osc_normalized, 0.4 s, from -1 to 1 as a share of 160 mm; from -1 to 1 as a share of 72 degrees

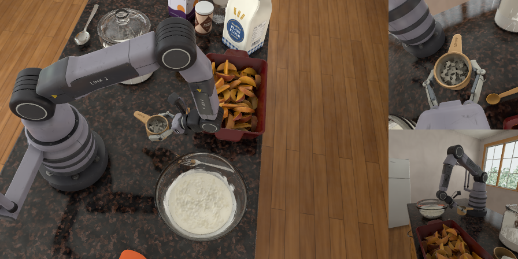R 247 106 107, -81 8 -58, 10 99 0, 67. Camera 425 -421 973, -6 53 -85, 99 16 3

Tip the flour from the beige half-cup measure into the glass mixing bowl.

[0.242, -0.243, 0.311, -0.001, 0.003, -0.227, -0.25]
